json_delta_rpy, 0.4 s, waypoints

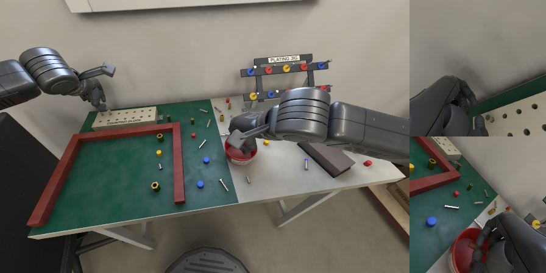R 441 -47 40, 0 0 -100, 87 50 0, 0, tips 18 36 106, 19 54 108, 6 45 63, -10 42 56, -22 42 50. L 551 413 64, 9 5 -99, -88 -46 -10, 7, tips 18 -31 106, 18 -63 107, 6 -43 74, -10 -40 66, -22 -39 60. Base. Camera 161 11 406, 64 9 -76, 12 -99 -2

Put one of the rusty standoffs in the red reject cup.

{"right": {"position": {"x": -0.3, "y": 1.1, "z": -1.0}, "rotation": {"roll": 0.0, "pitch": 0.2, "yaw": 0.5}, "grip": 0.04, "thumb": {"thumb_x": -0.1, "thumb_y": -4.4, "thumb_z": 0.1}, "index": {"index_x": -0.4, "index_y": 5.8, "index_z": 0.2}, "middle": {"middle_x": 0.0, "middle_y": 0.1, "middle_z": 0.0}, "ring": {"ring_x": -0.1, "ring_y": 0.2, "ring_z": 0.0}, "little": {"little_x": 0.7, "little_y": -0.8, "little_z": 0.4}}, "left": {"position": {"x": -0.8, "y": -0.5, "z": -0.1}, "rotation": {"roll": 0.1, "pitch": 0.0, "yaw": 0.0}, "thumb": {"thumb_x": -0.1, "thumb_y": 0.1, "thumb_z": 0.0}, "index": {"index_x": 0.0, "index_y": 1.0, "index_z": -0.1}, "middle": {"middle_x": -0.1, "middle_y": -0.1, "middle_z": 0.3}, "ring": {"ring_x": 0.0, "ring_y": 0.0, "ring_z": 0.2}, "little": {"little_x": 0.2, "little_y": 0.0, "little_z": 0.0}}, "base": {"forward": 0.1, "left": 0.2, "turn_left": 0.0}}
